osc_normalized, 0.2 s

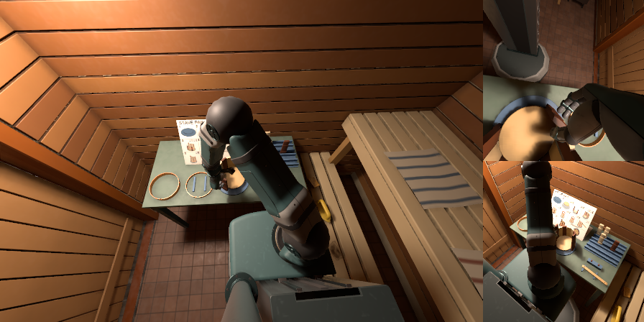R 396 243 939, 50 -34 -79, -63 48 -61, 29, tips 15 25 125, 24 69 125, 6 68 125. Base. Head -4 58. Camera 9 169 1744, 53 -4 -85, -7 -100 0

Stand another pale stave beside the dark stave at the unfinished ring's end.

[0.000, 0.000, 0.022, 0.000, 0.000, 0.000, 0.40, 0.000, 0.000, 0.000, 0.000, 0.000, 0.000, 0.000, 0.000, 0.000, 0.000, 0.000, 0.000, 0.000, 0.000]
